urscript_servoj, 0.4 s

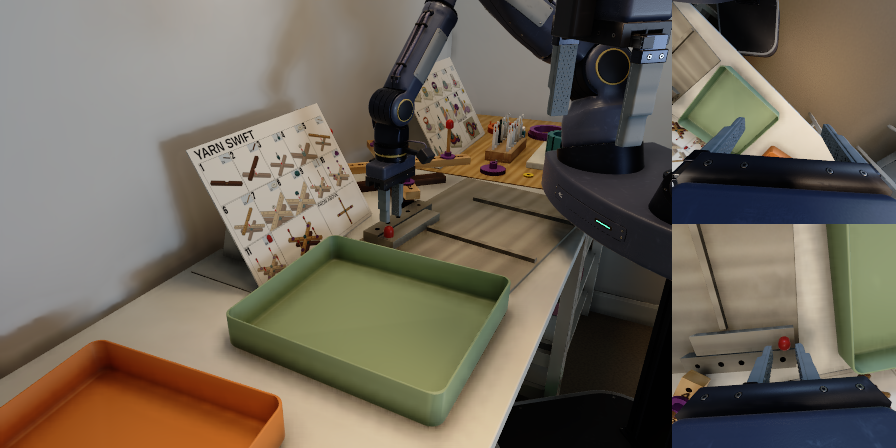R joints 3 49 4 98 -37 39 80, 488 -191 83, 0 0 -100, 77 64 0, 32. L joints 3 8 0 87 -20 84 -1, 419 325 404, 0 0 -100, 0 100 0, 110. Torso joints 594. Base. Camera 749 803 540, -13 -90 -42, -99 16 -3
servoj([0.0567, 0.8569, 0.0644, 1.7043, -0.6517, 0.6861, 1.3920]) # right
rq_move(181) # right
servoj([0.0566, 0.1380, 0.0041, 1.5182, -0.3513, 1.4726, -0.0200]) # left
rq_move(0) # left
set_torso([0.594])
set_base([0.000, 0.000, 0.0000])

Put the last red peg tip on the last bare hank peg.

servoj([0.0525, 0.8703, 0.0502, 1.7006, -0.6598, 0.6703, 1.4054]) # right
set_base([0.000, 0.000, 0.0001])
